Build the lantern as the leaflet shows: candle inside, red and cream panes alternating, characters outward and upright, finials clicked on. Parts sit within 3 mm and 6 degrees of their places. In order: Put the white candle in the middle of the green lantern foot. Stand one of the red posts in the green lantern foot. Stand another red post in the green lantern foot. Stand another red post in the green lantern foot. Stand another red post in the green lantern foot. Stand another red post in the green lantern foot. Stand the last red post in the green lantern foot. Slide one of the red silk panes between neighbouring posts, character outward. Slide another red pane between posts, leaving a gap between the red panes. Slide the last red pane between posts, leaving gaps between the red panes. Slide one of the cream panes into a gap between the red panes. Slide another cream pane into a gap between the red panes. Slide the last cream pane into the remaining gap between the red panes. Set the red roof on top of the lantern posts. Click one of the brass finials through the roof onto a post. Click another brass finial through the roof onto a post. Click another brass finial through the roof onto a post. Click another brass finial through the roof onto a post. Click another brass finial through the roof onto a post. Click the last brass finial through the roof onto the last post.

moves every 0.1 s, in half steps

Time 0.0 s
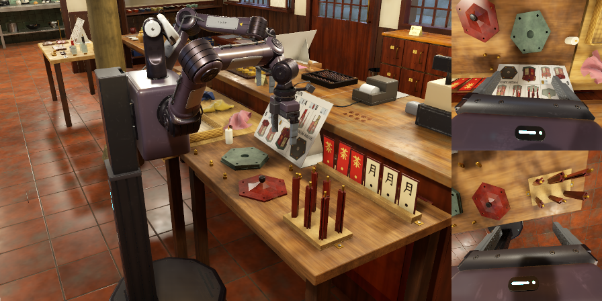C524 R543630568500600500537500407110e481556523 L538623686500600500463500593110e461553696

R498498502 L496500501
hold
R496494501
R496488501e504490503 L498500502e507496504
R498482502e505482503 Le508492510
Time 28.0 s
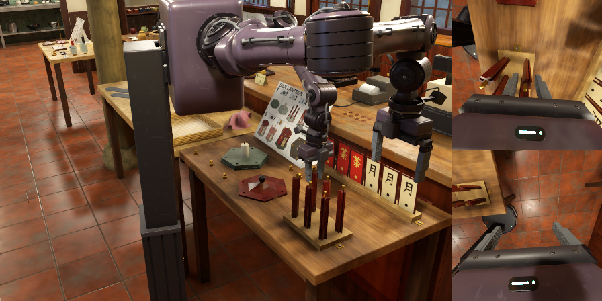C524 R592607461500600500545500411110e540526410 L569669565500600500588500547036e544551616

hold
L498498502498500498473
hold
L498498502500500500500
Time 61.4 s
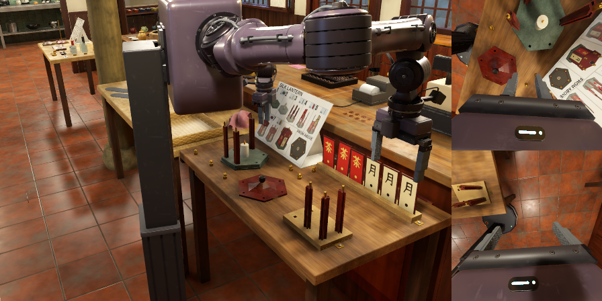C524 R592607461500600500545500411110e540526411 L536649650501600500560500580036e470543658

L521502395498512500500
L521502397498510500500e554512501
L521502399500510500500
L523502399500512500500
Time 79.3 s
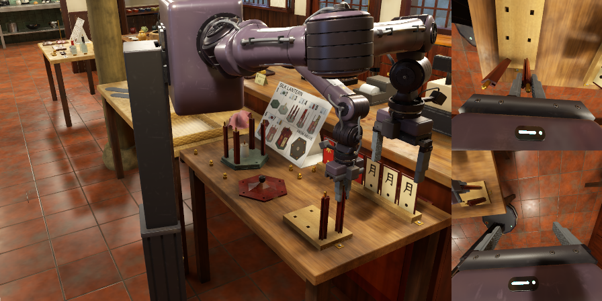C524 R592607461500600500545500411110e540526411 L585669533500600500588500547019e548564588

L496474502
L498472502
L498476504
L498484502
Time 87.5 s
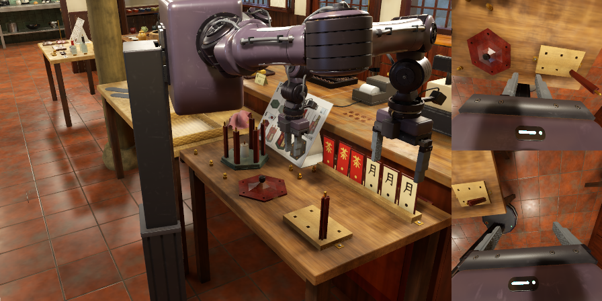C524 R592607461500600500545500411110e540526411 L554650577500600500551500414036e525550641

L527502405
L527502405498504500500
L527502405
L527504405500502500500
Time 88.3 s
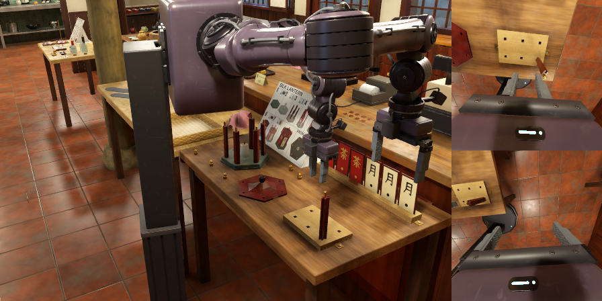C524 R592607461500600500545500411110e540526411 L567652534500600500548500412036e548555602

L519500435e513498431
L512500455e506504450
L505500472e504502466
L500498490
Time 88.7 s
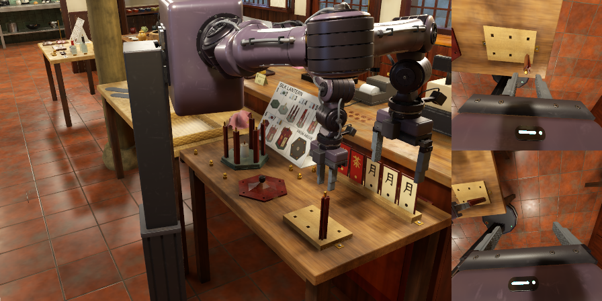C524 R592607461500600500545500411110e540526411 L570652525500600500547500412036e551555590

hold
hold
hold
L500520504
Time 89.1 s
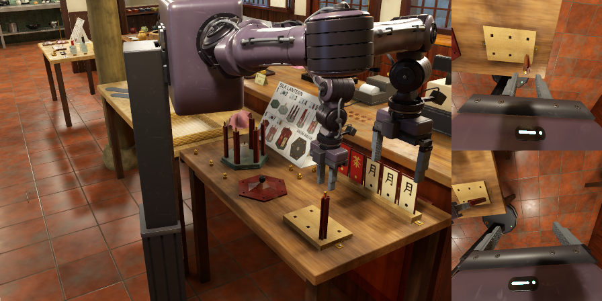C524 R592607461500600500545500411110e540526411 L570653525500600500547500412036e551554590

L500542504
L500554502
L498556504
L498548502
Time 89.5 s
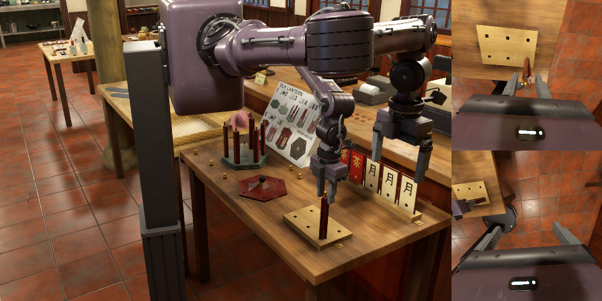C524 R592607461500600500545500411110e540526411 L570665525499600500547500412036e549560588

L496538502
L496520502
hold
hold
L498498502498500500473
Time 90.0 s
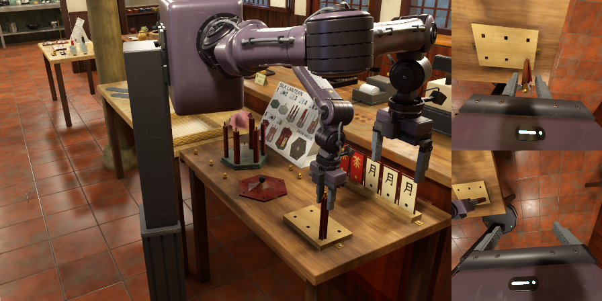C524 R592607461500600500545500411110e540526411 L570669525500600500547500412036e548563586

hold
hold
hold
hold
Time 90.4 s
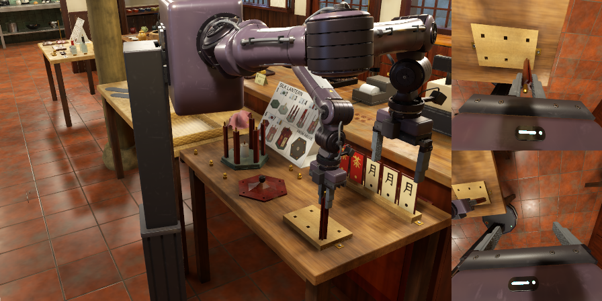C524 R592607461500600500545500411110e540526411 L570669525500600499547499412019e548563587

hold
L496496502
L496486502
L498476502
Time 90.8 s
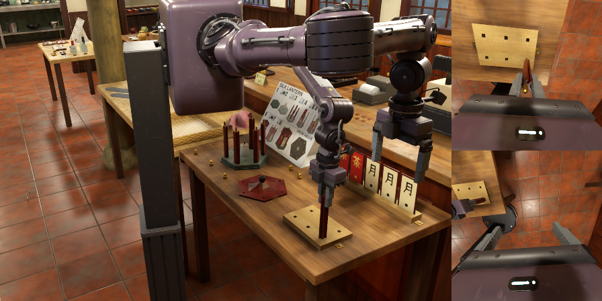C524 R592607461500600500545500411110e540526411 L570667525500600499547499412019e548563587

L498472502
L498474502
L498484502
hold
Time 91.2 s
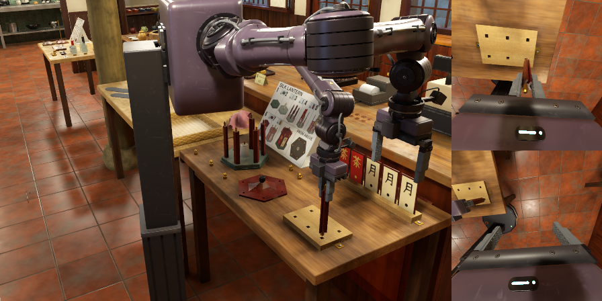C524 R592607461500600500545500411110e540526411 L570663525500600499547499412019e549560589

hold
L507496524
L516492549
L520490573500498500500
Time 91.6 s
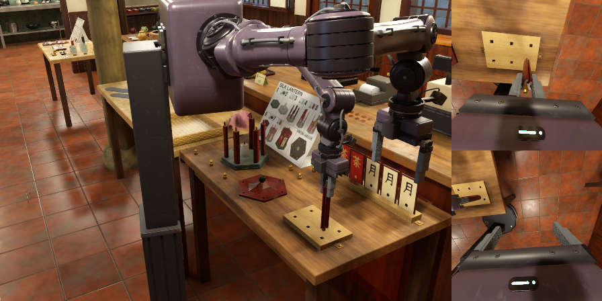C524 R592607461500600500545500411110e540526411 L573662532500600499547499412019e549559593

L520490587
L515490599500498500500
L509488603e484474571
L499488604
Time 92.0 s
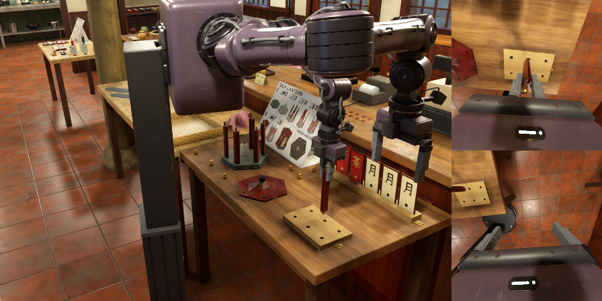C524 R592607461500600500545500411110e540526411 L576660554500600499548499412019e546555609

L489488604
L477490603500498500500
L471488599
L461490596
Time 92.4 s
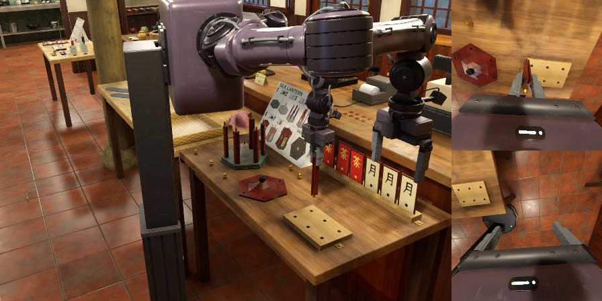C524 R592607461500600500545500411110e540526410 L571657577500600499549499413019e537550628

L453490594502498500500e447476567
L445490591
L442488587
L436490583
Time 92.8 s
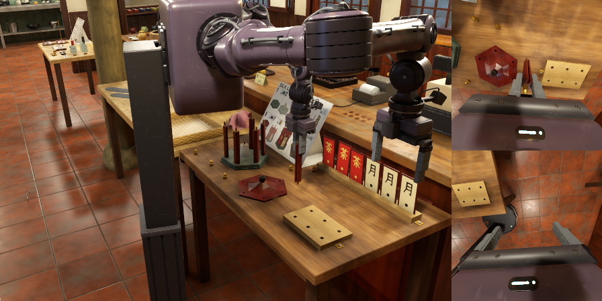C524 R592607461500600500545500411110e540527410 L559655597500600500550500413019e522545643

L432490581500498500500
L428490579
L426490574
L424492572500498502500
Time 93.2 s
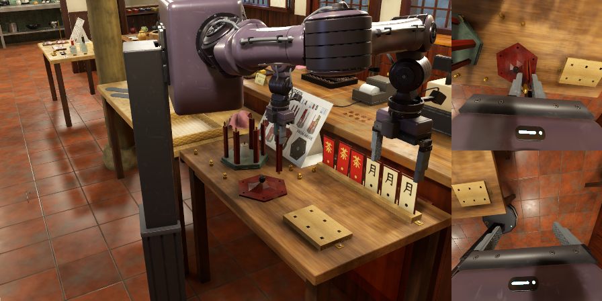C524 R592607461500600500545500411110e540527410 L544653614500600500551500414019e501543655

L420494570
L421498568500498500500
L419502566
L417504564
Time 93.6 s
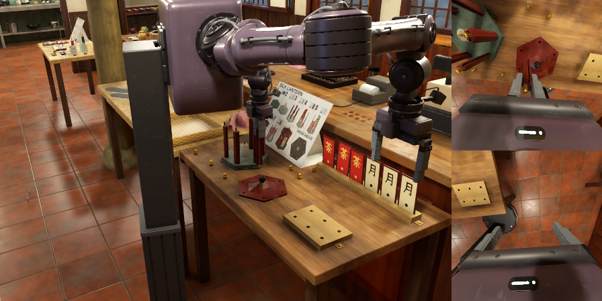C524 R592607461500600500545500411110e540526411 L526653629500600499552499414019e474542659

L417504562
L417504562500498500500e401492481
L415506562
L415506564
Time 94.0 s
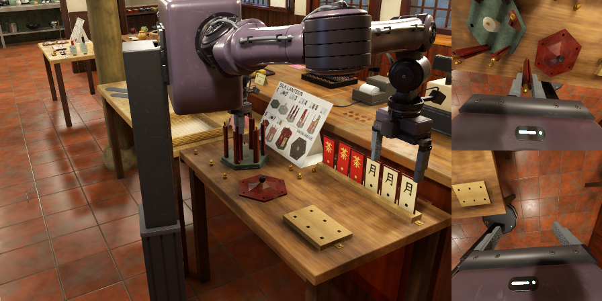C524 R592607461500600500545500411110e540526411 L507655643500600499552499415019e450540654

L417504562500498500500
L419504562
L417506564
L421506566502498500500e457490472
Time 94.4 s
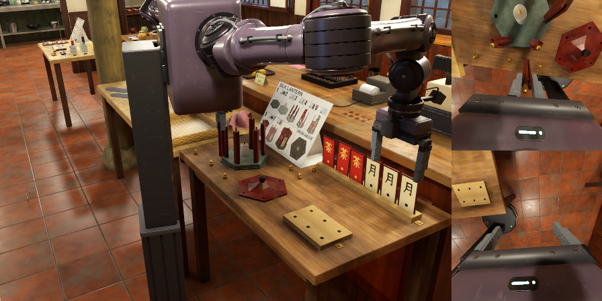C524 R592607461500600500545500411110e541526411 L489656658500600499553499415019e436536647

L424504570e467494476
L434504575500498500500e488492491
L448506580e506498504
L474506579e519506515
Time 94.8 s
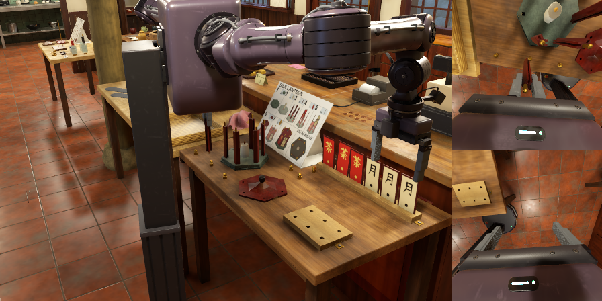C524 R592607461500600500545500411110e541526411 L476657675500600499554499416019e433535644

L506504576e537514526
L541502570e560516537
L567504561500498500500e572520542
L584504550e580522538
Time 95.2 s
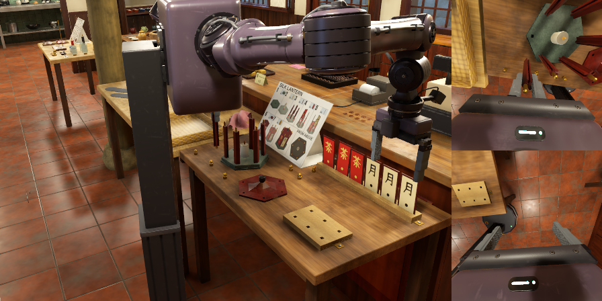C524 R592607462500600500545500411110e541526411 L487659691500600498555499417019e444538651

L588504540502498500500
L579502530
L563504517
L538512510
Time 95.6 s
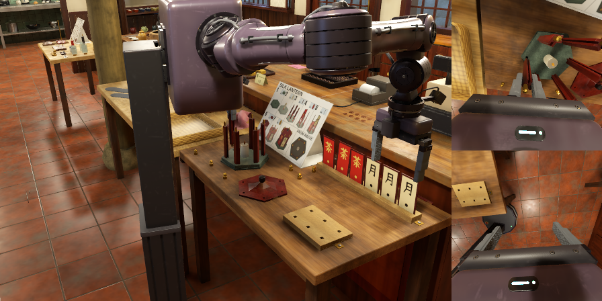C524 R592607462500600500545500411110e540526411 L502660697500600499556499417019e461542657

L516520503
L504514500
hold
hold
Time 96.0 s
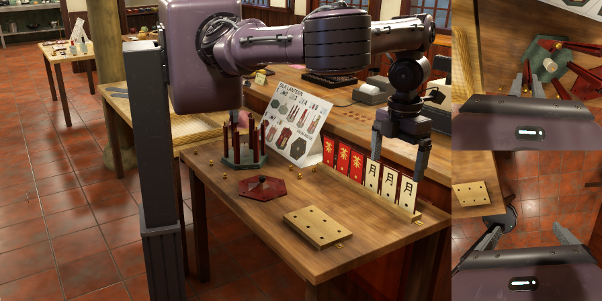C524 R592607462500600500545500411110e540526411 L504663697500600499556499417019e465543658

hold
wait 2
L500498496
L500496494
hold
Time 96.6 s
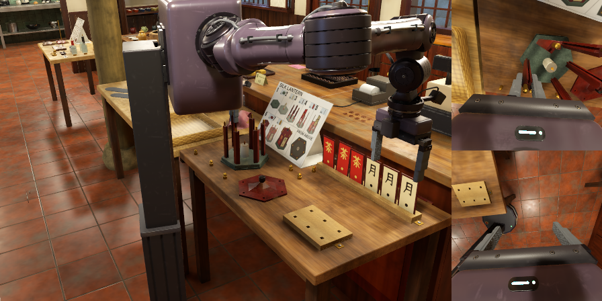C524 R592607462500600500545500411110e540526411 L505663697500600499556499417019e465543658

hold
hold
L496504498
L494508498
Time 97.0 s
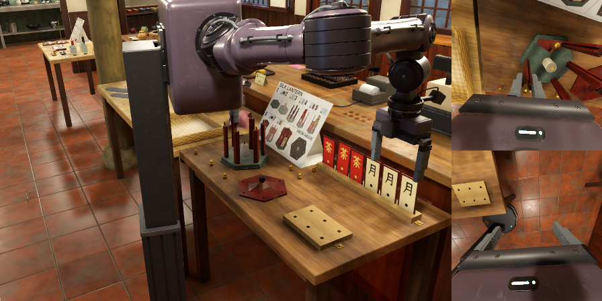C524 R592607462500600500545500411110e540526411 L505663697500600499556499417019e465543658

L496508498
L496508498
L498510498
L498510498
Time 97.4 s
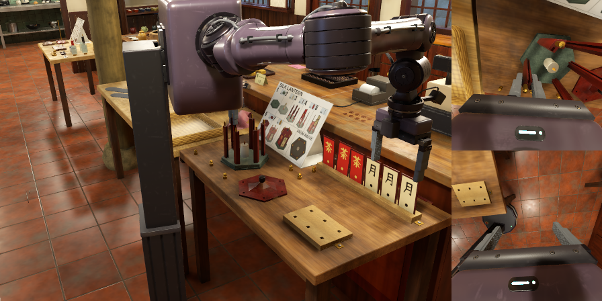C524 R592607462500600500545500411110e540526411 L504666697500600499556499417019e467543658

L500512498
L498510498
L498506496500500500500
hold
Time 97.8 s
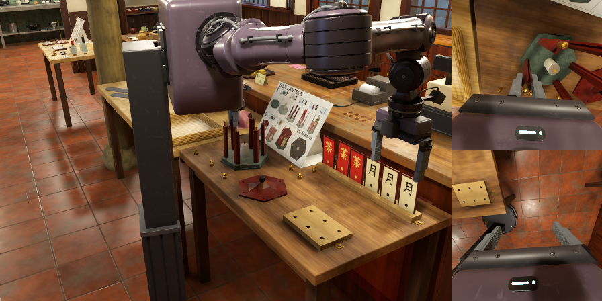C524 R592607461500600500545500411110e540526411 L504668697500600499556500417019e469544658

L498502498
hold
L498502498498500500517
hold
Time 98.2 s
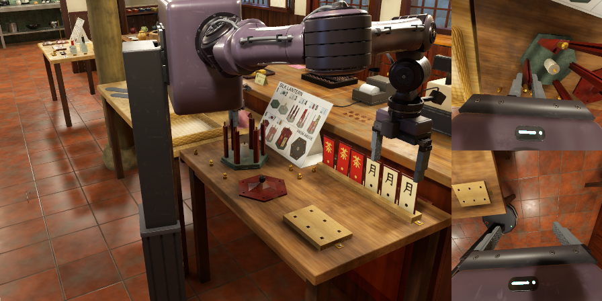C524 R592607461500600500545500411110e540526411 L504668697500600499556499417019e469544658

hold
hold
hold
hold
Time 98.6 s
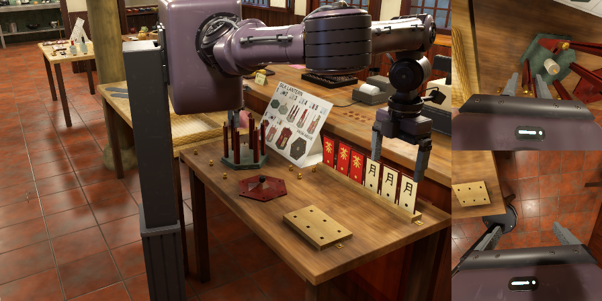C524 R592607462500600500545500411110e540526411 L504669697500600499556499417036e469544658

L498494498
L498472498
L500448498
L502430496
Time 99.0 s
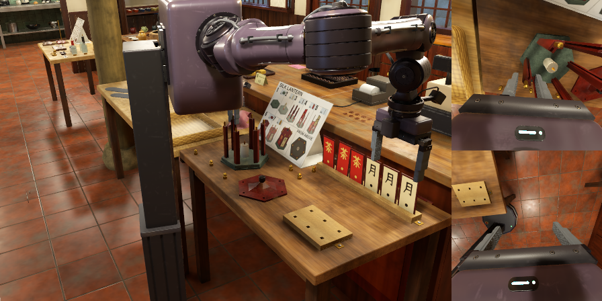C524 R592607462500600500545500411110e540526411 L504663697500600499556499417036e465543658

L508420496500498500500
L530420493500494500500
L557428487500492500500
L577440480500488502500
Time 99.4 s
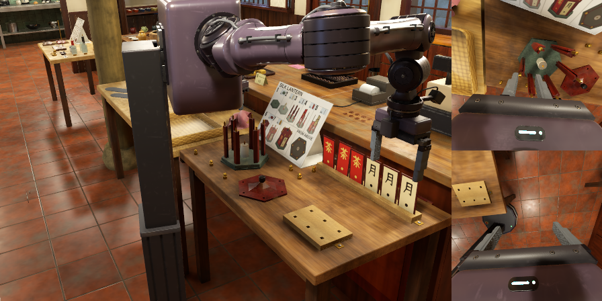C524 R591607462500600500545500411110e540526411 L511646696501600499559499419036e459541657

L589450472500486502500
L592454465500486500500
L586456460500484500500
L580456454500484500500
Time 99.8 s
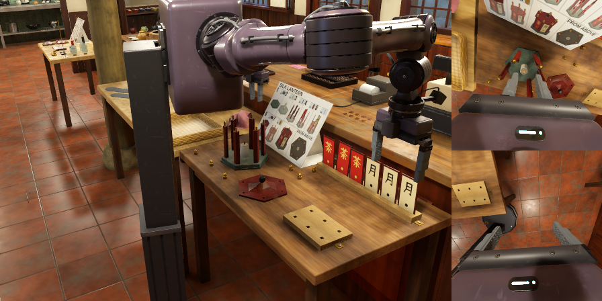C524 R592607462500600500545500411110e540526411 L531636689500600499568499427036e469541658

L577456446500486500500
L573456438500486500500
L567458431500486500500
L560458423500486500500
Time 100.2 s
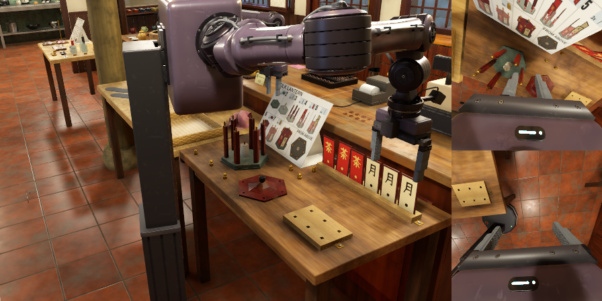C524 R592607462500600500545500411110e540526411 L548626676500600499576499435036e479540659

L550458418500484500500
Re504500502 L540456412500484500500e538482498
Re504500502 L531456409500486500500e534466496
L515456407500486500500e530460493
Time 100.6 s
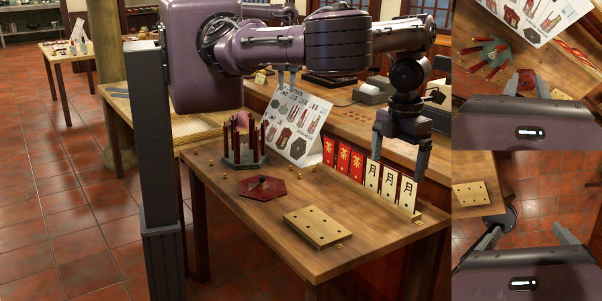C524 R592607461500600500545500411110e540527410 L558617657500600500583500444036e486536658

L501458406500486500500e518464495
L490462411498486500500e512466495
L480466425498488500500e506468494
L477472443498490500500e504474494
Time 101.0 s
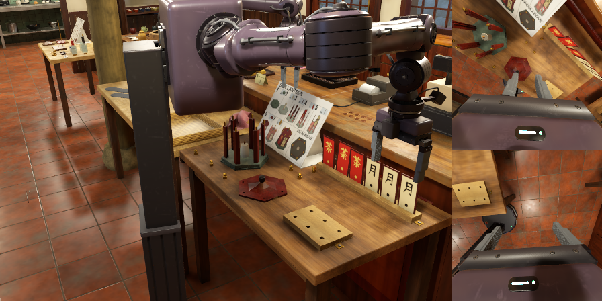C524 R592607461500600500545500411110e540527410 L558609639500600500588500452036e487528657

L480482461500492502500e502482498
L487490481e508488496
L496496496498500500500
hold
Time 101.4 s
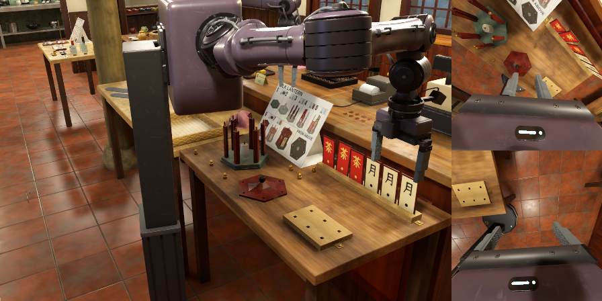C524 R592607461500600500545500411110e540527411 L555606632500600500590500456036e486526657

L498500500
hold
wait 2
L496500500
hold
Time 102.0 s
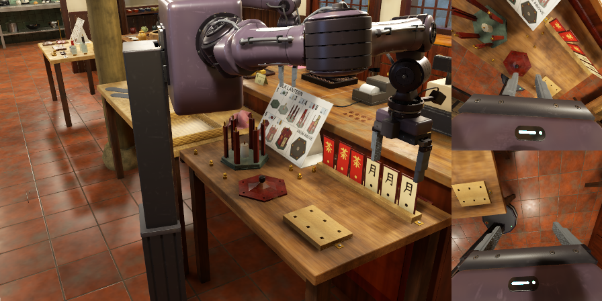C524 R592607461500600500545500411110e540527410 L554606632500600499590500456036e486526657

hold
hold
B500501502
B502502508
B504505517
